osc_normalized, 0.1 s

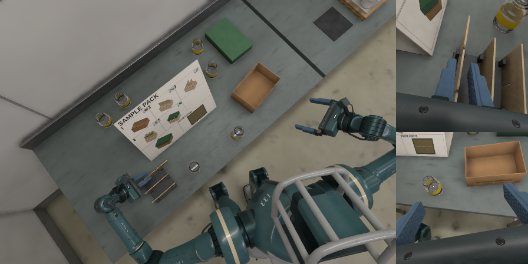R 343 -221 293, 60 44 -67, 61 -79 3, 110. L 348 447 94, 27 -71 -65, -94 -35 0, 18. Base. Camera 247 248 1121, 20 -8 -98, -35 -94 0

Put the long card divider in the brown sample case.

[0.000, 0.000, 0.000, 0.000, 0.000, 0.000, -1.00, 0.010, -0.020, -0.041, 0.000, 0.000, 0.000, 0.68, 0.000, 0.000, 0.000]
